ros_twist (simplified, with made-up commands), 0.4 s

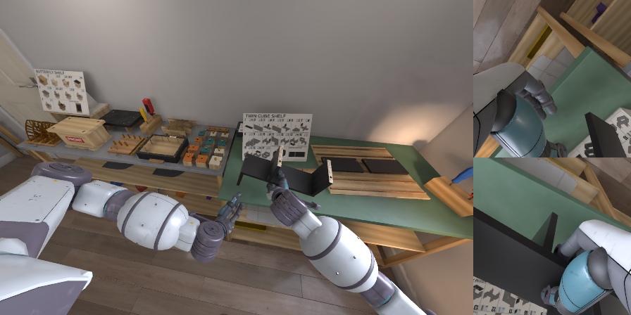R 604 -94 192, 100 -2 -2, -1 27 -96, 9, tips 23 44 152, 34 72 156, 6 75 155. L 484 69 131, 94 -35 -1, 1 0 100, 51, tips 21 -22 153, 30 -93 155, 6 -93 155. Base. Camera 131 14 755, 70 12 -71, 17 -99 0

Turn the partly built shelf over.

right_twist: {linear: {x: 0.001, y: 0.000, z: -0.066}, angular: {x: -0.54, y: 0.02, z: 0.02}}
right_gripper: {position: 0.000}
right_thumb: {thumb_x: 0.002, thumb_y: 0.000, thumb_z: 0.000}
right_index: {index_x: 0.000, index_y: -0.003, index_z: -0.001}
right_middle: {middle_x: 0.000, middle_y: 0.000, middle_z: 0.000}
left_twist: {linear: {x: 0.000, y: 0.000, z: 0.000}, angular: {x: 0.00, y: 0.00, z: 0.00}}
left_gripper: {position: 0.050}
left_thumb: {thumb_x: 0.000, thumb_y: 0.000, thumb_z: 0.000}
left_index: {index_x: 0.000, index_y: 0.000, index_z: 0.000}
left_middle: {middle_x: 0.000, middle_y: 0.000, middle_z: 0.000}
cmd_vel: {linear: {x: 0.000, y: 0.000}, angular: {z: 0.000}}
